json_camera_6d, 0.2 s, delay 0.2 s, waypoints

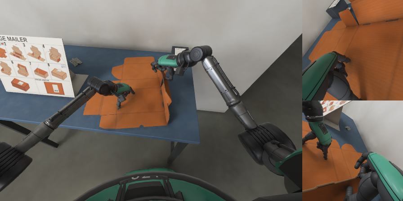R 47 -121 592, -17 47 86, -79 -59 16, 31, tips 15 15 108, 16 79 109, 6 44 74, -10 40 66, -21 39 60. L -135 -5 669, -1 59 81, -57 66 -49, 75, tips 14 14 121, 15 -108 123, 6 -44 74, -10 -40 66, -21 -39 60. Base. Head -5 50. Camera 550, 1 -59 -81
{"right": {"position": [0.047, -0.121, 0.592], "rotation": [-0.583, 0.658, -0.476, -0.794, -0.586, 0.162], "gripper": 0.031, "thumb": [0.015, 0.015, 0.108], "index": [0.016, 0.079, 0.109], "middle": [0.006, 0.044, 0.074], "ring": [-0.010, 0.040, 0.066], "little": [-0.021, 0.039, 0.060]}, "left": {"position": [-0.135, -0.005, 0.669], "rotation": [0.821, 0.466, -0.329, -0.570, 0.658, -0.491], "gripper": 0.075, "thumb": [0.014, 0.014, 0.121], "index": [0.015, -0.108, 0.123], "middle": [0.006, -0.044, 0.074], "ring": [-0.010, -0.040, 0.066], "little": [-0.021, -0.039, 0.060]}, "base": [0.000, 0.000, 0.000], "head": [-0.088, 0.874]}

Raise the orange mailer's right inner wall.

{"right": {"position": [-0.021, -0.114, 0.596], "rotation": [-0.579, 0.657, -0.484, -0.796, -0.583, 0.161], "gripper": 0.032, "thumb": [0.015, 0.015, 0.107], "index": [0.016, 0.079, 0.109], "middle": [0.006, 0.044, 0.074], "ring": [-0.010, 0.040, 0.066], "little": [-0.021, 0.039, 0.060]}, "left": {"position": [-0.135, 0.005, 0.679], "rotation": [0.824, 0.459, -0.332, -0.567, 0.661, -0.492], "gripper": 0.059, "thumb": [0.019, 0.009, 0.123], "index": [0.016, -0.108, 0.122], "middle": [0.006, -0.044, 0.074], "ring": [-0.010, -0.040, 0.066], "little": [-0.021, -0.039, 0.061]}, "base": [0.000, 0.000, 0.000], "head": [-0.086, 0.874]}
